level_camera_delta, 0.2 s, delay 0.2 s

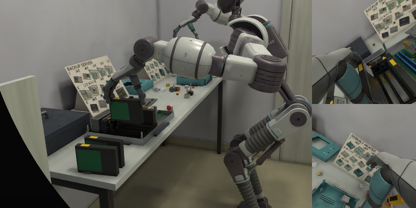R 210 232 2393, 0 100 0, -92 0 39, 119, tips 21 -28 143, 30 144 145, 6 145 145. L -140 367 1280, -1 100 0, 92 1 -39, 119, tips 22 19 148, 32 -143 147, 5 -131 152. Base. Camera 1325, -1 29 96, 100 4 0

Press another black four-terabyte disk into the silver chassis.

R500500500t500500500m500499501 L502537503501500500500t499489502i495524507m503501500 B500500500
